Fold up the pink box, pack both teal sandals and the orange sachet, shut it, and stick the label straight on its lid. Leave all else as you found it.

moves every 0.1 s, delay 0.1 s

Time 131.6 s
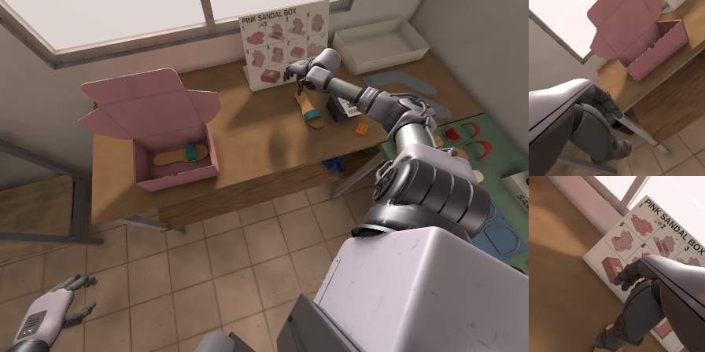C568 R535663432493599511446487583078t515500624i525593626m505593625r485594622l463590609e591608336 L387643226490599512527514405036t515479624i523427625m505427625r487427622l466427610e453637154

R502505512
R499502501
hold
hold
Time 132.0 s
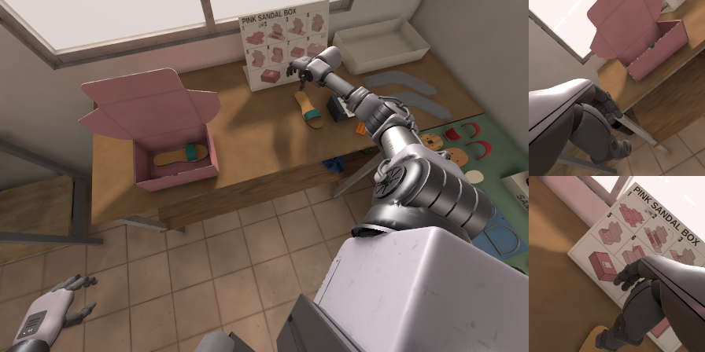C568 R536664436492599512447486584078t515500624i525593626m505593625r485594622l463590609e587610336 L387643226490599512527514405036t515479624i523427625m505427625r487427622l466427610e453637154

hold
B500504497
B499515487
B499530474
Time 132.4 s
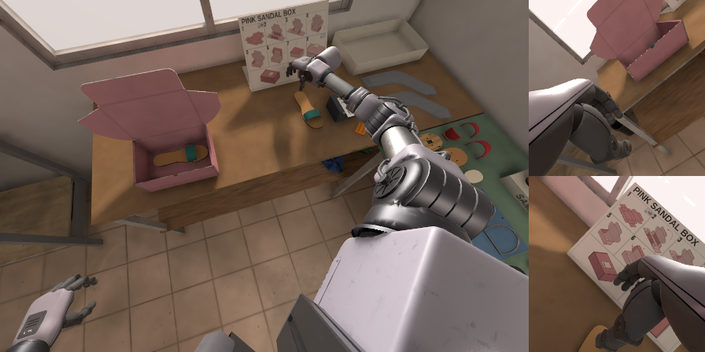C568 R536664436492599512447486584078t515500624i525593626m505593625r485594622l463590609e587610336 L387643226490599512527514405036t515479624i523427625m505427625r487427622l466427610e453637153

B499544462
B498552456
B498553455
B498546460
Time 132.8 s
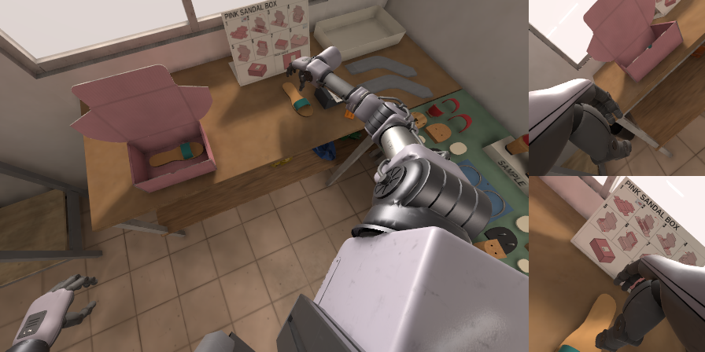C569 R536664435492599512447486584078t515500624i525593626m505593625r485594622l463590609e587610336 L387643226490599511527514405036t515479624i523427625m505427625r487427622l466427610e453637154

B499534471
B499516486
hold
hold
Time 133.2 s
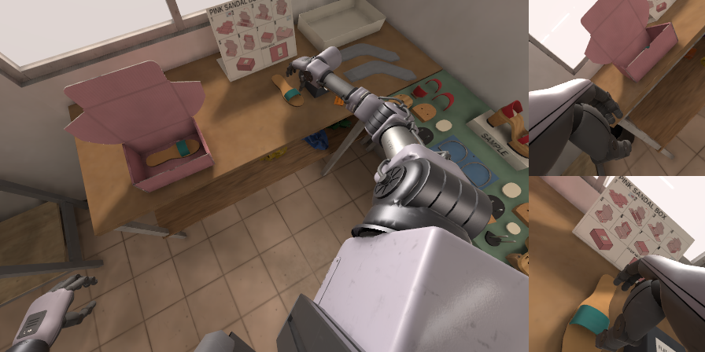C569 R536664435492599512447486584078t515500624i525593626m505593625r485594622l463590609e587610336 L387642226490599512527514405036t515479624i523427625m505427625r487427622l466427610e453637154

hold
hold
hold
hold
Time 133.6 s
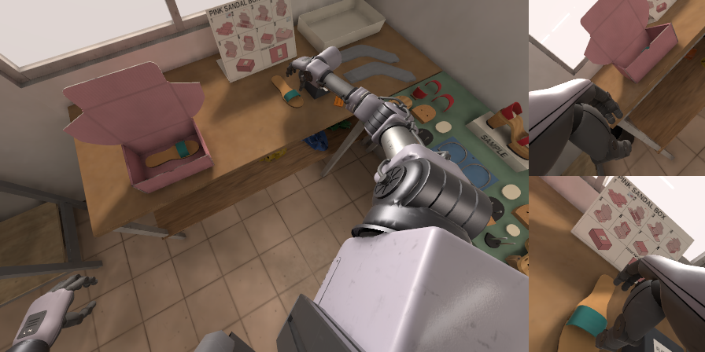C568 R536664435492599512447486584078t515500624i525593626m505593625r485594622l463590609e587610336 L387643226490599512527514405036t515479624i523427625m505427625r487427622l466427610e453637154

R499513500t500501500r500499500l500499500
R497527500t500504500i500496500m500496500r500496500l501496501
R497533499500501500500t500505500m500495500r500495500l501496500
R498531500t500505500i500496500m500495500r500495500l500498499
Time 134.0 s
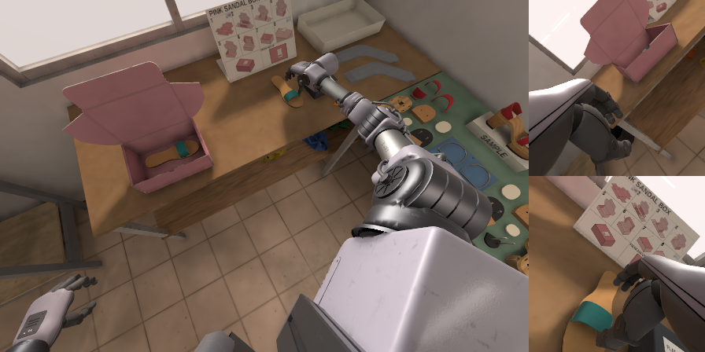C568 R535673435492599512447486584072t515503624i524590626m505590625r485590622l464583611e581615335 L387643226490599512527514405036t515479624i523427625m505427625r487427622l466427610e453637154

R500529500t500505500i500496500m500495500r500495500
R500527500t500505500i500496500m500495500r500495500
R499518500t500505500i500496500m500495500r500495500l501497500
Rt500505500i500496500m500495500r500495500l501495500
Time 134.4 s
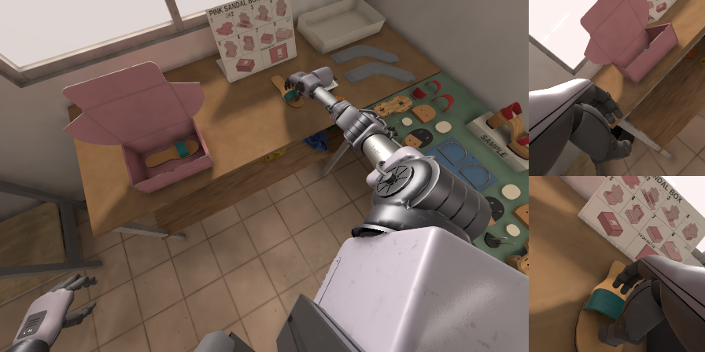C568 R535684435492599512448486584062t515508624i524586626m505585625r486585622l464583609e575619334 L387643226490599512527514405036t515479624i523427625m505427625r487427622l466427610e453637154

Rt500505500i500495500m500495500r500495500l501495500
Ri500495500m500495500r500495500l501496500
Rt500504500i500495500m500495500r500495500l501495500
Rt500504500i500495500m500495500r500495500l501495500
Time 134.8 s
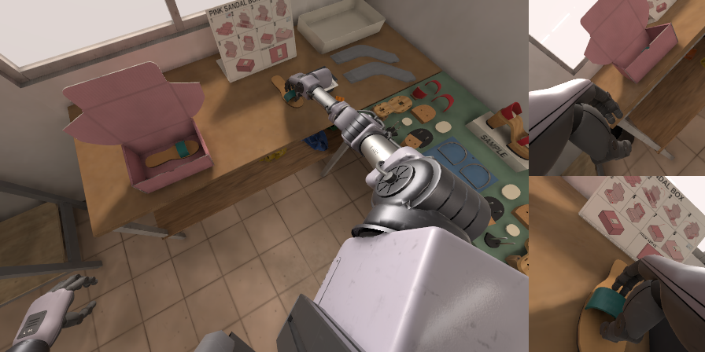C568 R535684435492599512448486584049t515514624i523579626m505577626r486577622l466576609e574619334 L387643226490599512527514405036t515479624i523427625m505427625r487427622l466427610e453637154

Rt500504500i500495500m500495500r500495500l501495500
Rt500504500i500495500m500495500r500495500l501495500
Rt500504500i499495500m500495500r500495500l501495500
Rt500504500i499494500m500495500r500495500l501495500
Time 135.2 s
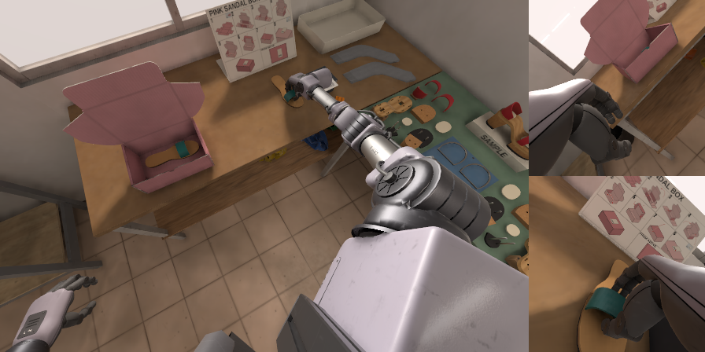C568 R535684435492599512448486584038t515519624i523573626m505571626r487571622l467569609e574619334 L387643226490599512527514405036t515479624i523427625m505427625r487427622l466427610e453637154

Rt500504500i499494500m500495500r500499500l501495500
Rt500505500i499494500m500494500r500501500l501495500
Rt499500500i499494500m500494500l501495500
Rt500502499i500498499m500499499r500499500
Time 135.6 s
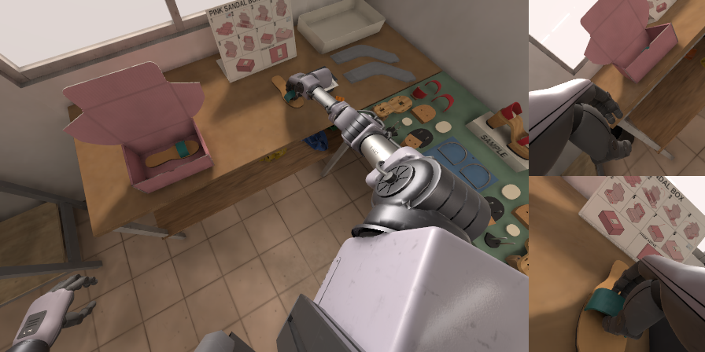C568 R535684435492599512448486584030t515521625i522567626m505565626r487571622l469563609e574619334 L387643226490599512527514405036t515479624i523427625m505427625r487427622l466427610e453637154

Rt501511498i500495498m500499499
Rt502520495i499492497m500498498r500498499
R501499500t502523494i499489497m500495498r500497499
R501499501t502519495i499488497m500495498
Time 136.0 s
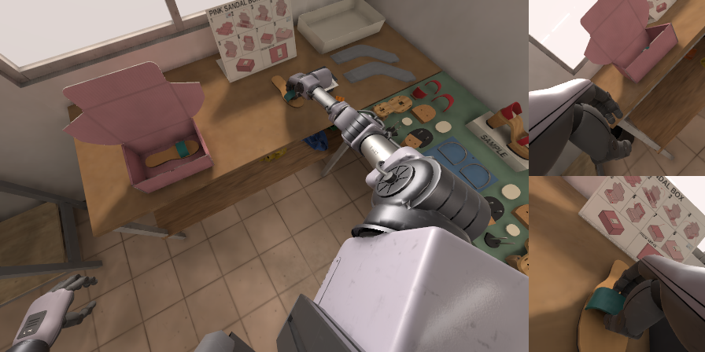C568 R535684435492599512448486584023t515527623i522566625m505564625r487570621l469561609e574619334 L387643226490599512527514405036t515479624i523427625m505427625r487427622l466427610e453637154

Rt501516496i499487497m500494498
hold
Rm500495499
Rm500496499
R500488500
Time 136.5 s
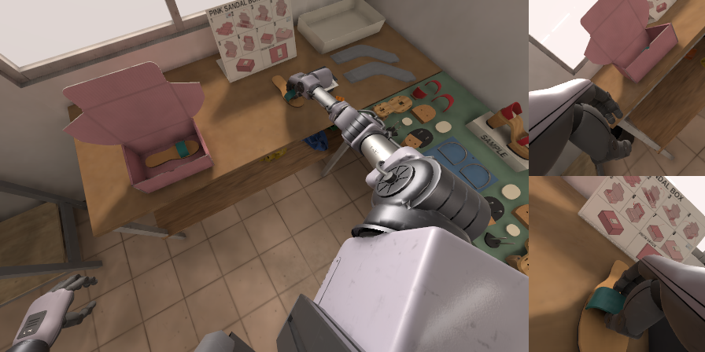C568 R535684436492599512448486584022t515527623i522566625m505563625r487569621l469561609e574619334 L387643226490599512527514405036t515479624i523427625m505427625r487427622l466427610e453637154

R500468500
R501452501
R501444501
R491450493498497499500
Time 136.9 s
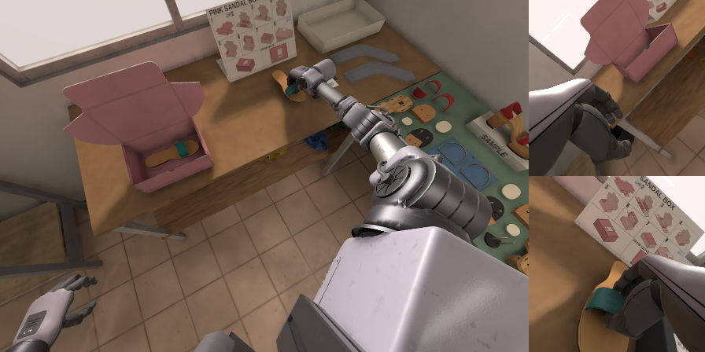C568 R535669436493599512448486584023t515527623i522566626m505563625r487569621l469561609e585612336 L387643226490599512527514405036t515479624i523427625m505427625r487427622l466427610e453637154

R475461478496490499500
R462475466495485499500
R456486460494482498500
R452491457494480498500
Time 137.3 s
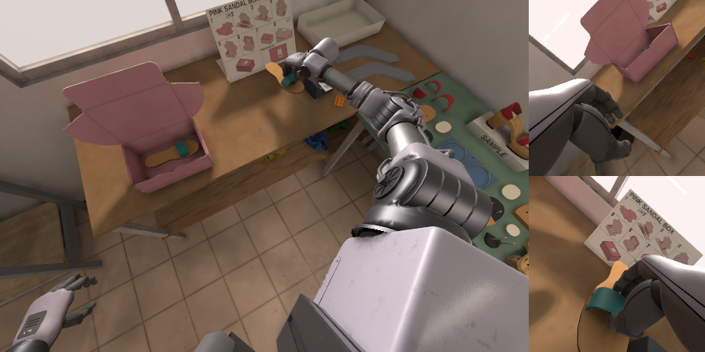C568 R524655425494600506435491576023t515527623i522566626m505563625r487569621l469561609e590606337 L387643226490599512527514405036t515479624i523427625m505427625r487427622l466427610e453637154

R451493456495478499500
R454494456496478500500
R455495454497477501500
R455496452498476502500
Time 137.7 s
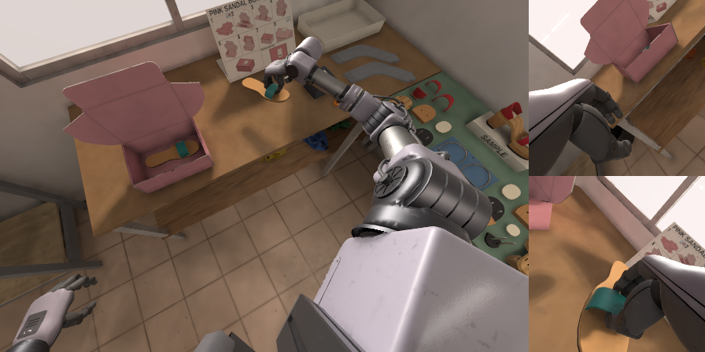C568 R505652406495600498415497552023t515527623i522566626m505563625r487569621l469561609e583613336 L387643226490599512527514405036t515479624i523427625m505427625r487427622l466427610e453637154

R455496451499475502500
R457497452500474503500
R457498450501472504500
R460499450502472504500
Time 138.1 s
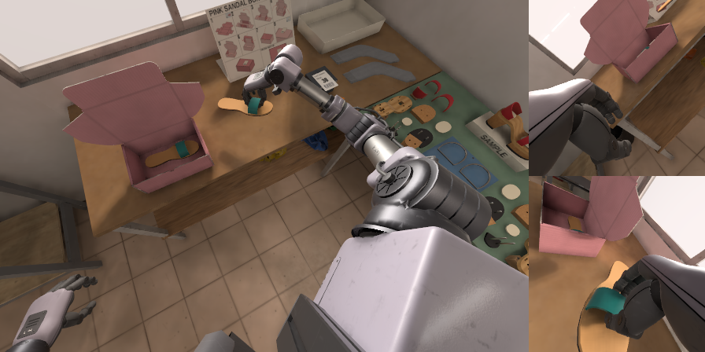C568 R486651385494600495402495517023t515527623i522566626m505563625r487569621l469561609e571622332 L387643226490599512527514405036t515479624i523427625m505427625r487427622l466427610e453637154

R460500449503472505500
R457500454503476505500
R453501461502482504500
R449501469501488502500
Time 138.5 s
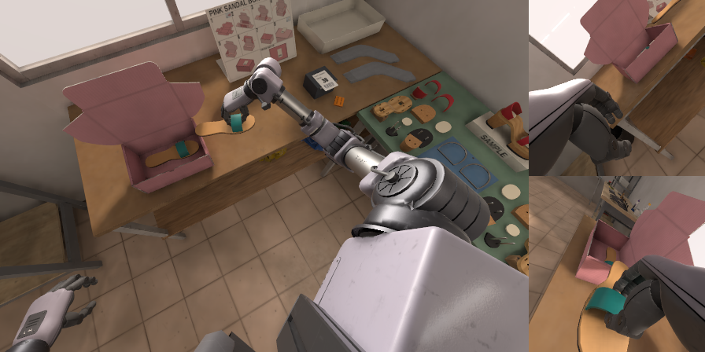C568 R468651364489599497403489479023t515527623i522566626m505563625r487569621l469561609e552632323 L387643226490599511527514405036t515479624i523427625m505427625r487427622l466427610e453637154

R448501475500492501500t503516496i499487496r500497499
R447500476500494501500
R448500477500494501500
R448501477500494500500
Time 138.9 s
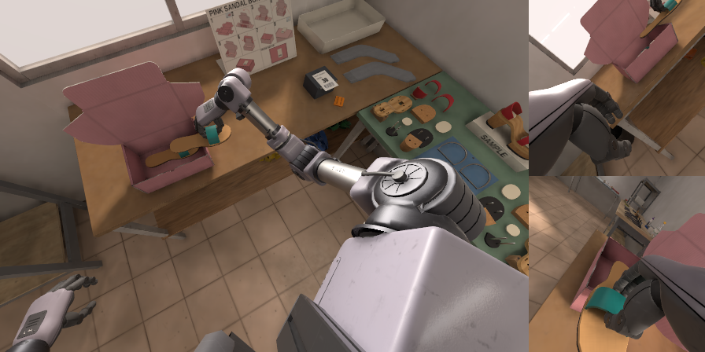C568 R445651353488599496406487467023t516527623i522566625m505563625r487569621l469561609e525633313 L387643226490599512527514405036t515479624i523427625m505427625r487427622l466427610e453637154

R447501478500495500500
R446500477500495501500
R448500478500495501500
R461508483500495501500
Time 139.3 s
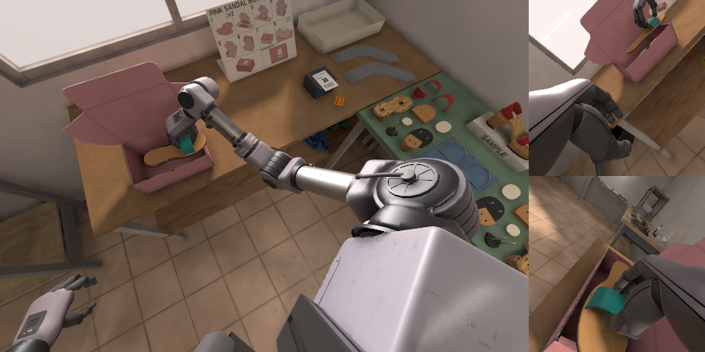C568 R422652342488599494410487459023t516527623i522566625m505563625r487569621l469561609e504623305 L387643226490599512527514405036t515479624i523427625m505427625r487427622l466427610e453637154

R483521493
R501535501
R509544504
R508546504t501516496
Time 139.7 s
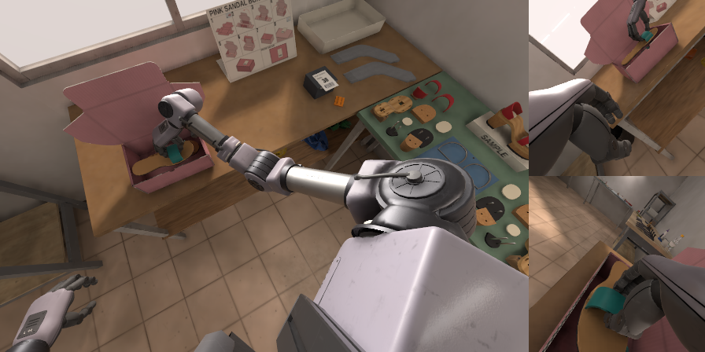C568 R416663339488599494411486456023t516527623i522566625m505563625r487569621l469561609e503623304 L387643226490599512527514405036t515479624i523427625m505427625r487427622l466427610e453637154

R505541503
R503534502
R501526501
R501518501
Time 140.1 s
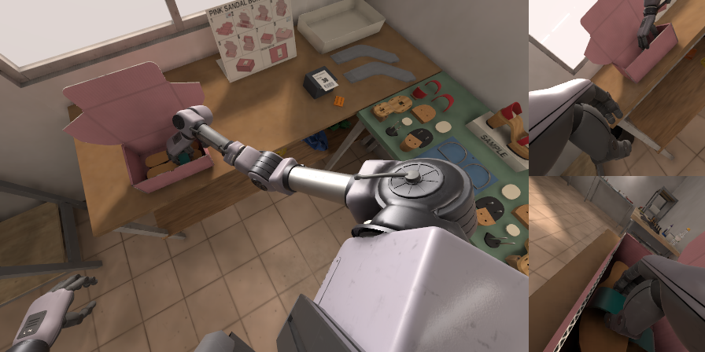C568 R418679340488599493411486456023t515527623i522566625m505563625r487569621l469561609e503622305 L387643226490599512527514405036t515479624i523427625m505427625r487427622l466427610e453637154

R501508501
hold
hold
hold
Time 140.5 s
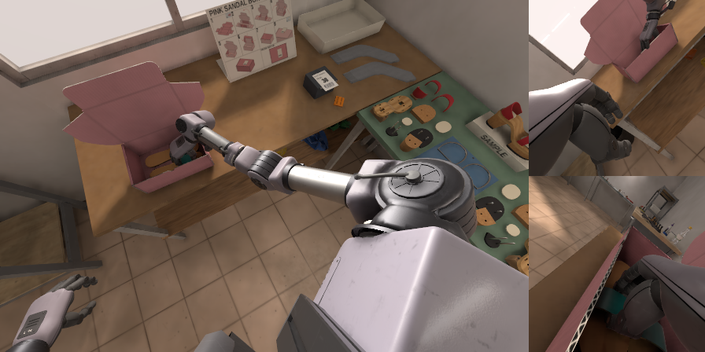C568 R418683340487599494411486456022t515528623i522566625m505562625r487569621l469561609e503623305 L387643226490599512527514405036t515479624i523427625m505427625r487427622l466427610e453637154

Rt501508498i500493498m500499499r500499500
Rt500499500i500499500m500500501r500499500
Ri500501500m500501500r500501500l500501500
hold
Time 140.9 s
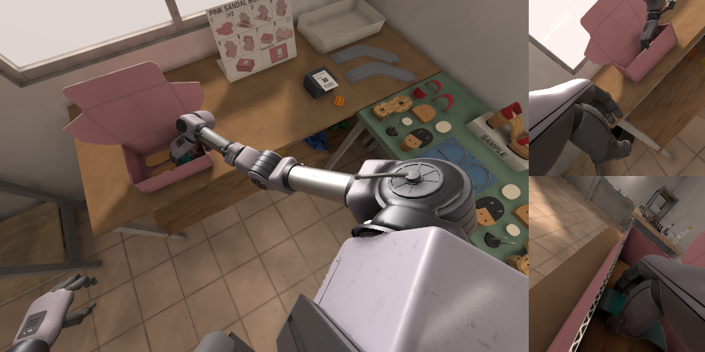C568 R418683340487599494411486456025t515525623i522567626m505563625r487570621l469561609e503623305 L387643226490599512527514405036t515479624i523427625m505427625r487427622l466427610e453637154

R499500501t499500500m500501500r500501500l500502500
Rt500499500i500501500m500502500r500501500l500502500
Rt500495500i500505500m500506500r500505500l499505500
Rt499489501i501510500m500512500r499509500l498511500
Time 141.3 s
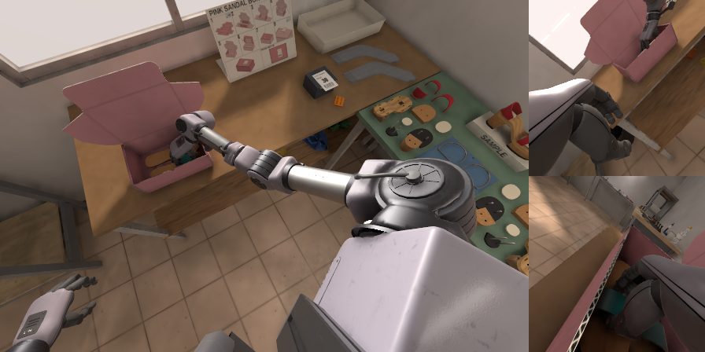C568 R418683341487599494411486456029t516524623i523570626m505566625r487572621l468564609e503622305 L387643226490599512527514405036t515479624i523427625m505427625r487427622l466427610e453637154

Rt499484501i501511500m500514501r499511500l497515500
Rt500483501i501511500m500513501r499512501l497515500
Rt500480500i501510500m500512500r499511501l497514500
Rt500478499i501510500m500511500r499511500
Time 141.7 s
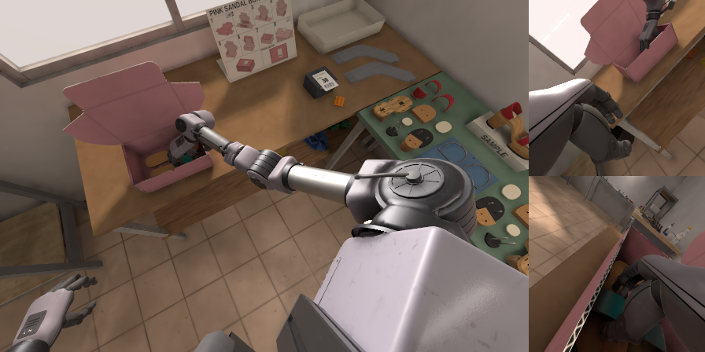C568 R417683341487599494411486456061t515508625i524584626m505583626r486587622l464584610e503622305 L387643226490599512527514405036t515479624i523427625m505427625r487427622l466427610e453637154

Rt500477497i501510500m500511500r499511500l499507498
Rt500478495i501510500m500511500r499511500l498509497
Ri501507500l498507497
Rr500502500l499507497
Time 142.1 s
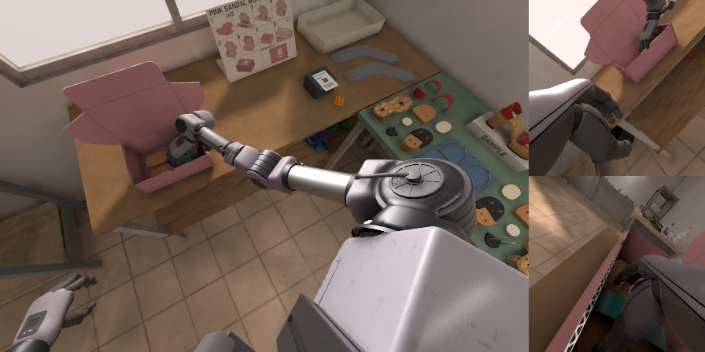C568 R418683341488599494411486456096t515483621i525597626m505597626r484601622l462593608e503622305 L387643226490599512527514405036t515479624i523427625m505427625r487427622l466427610e453637154

Rt500499500r500499500
Rt500503501r500498500
Rt500505502
Rt500507503
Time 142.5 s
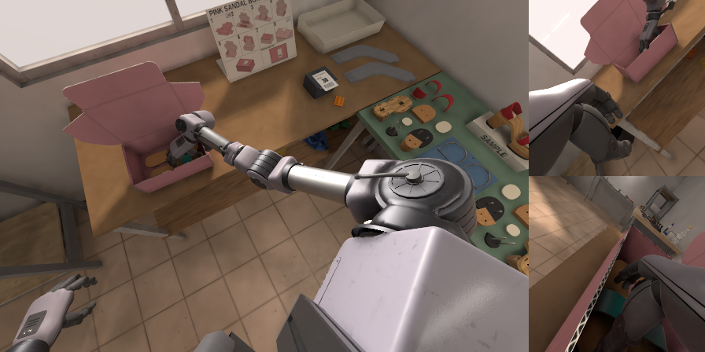C568 R418683341488599494411486456096t515483621i525598626m505598626r485599622l462594607e503622305 L387643226490599512527514405036t515479624i523427625m505427625r487427622l466427610e453637154

R500494499t500508503
R500482499t500509503
R500470500t500506502
R499460500t500504501
